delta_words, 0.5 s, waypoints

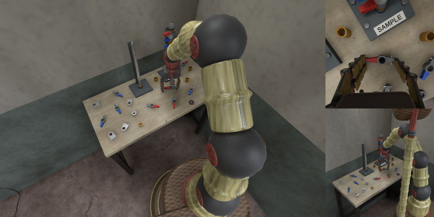R 45 761 619, -2 100 10, 100 1 7, 75. Base. Camera 1501, 0 85 52, 100 0 0

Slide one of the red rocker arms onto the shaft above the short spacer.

R left 54 up 190 near 20 ccw 11 close 10 B500500500
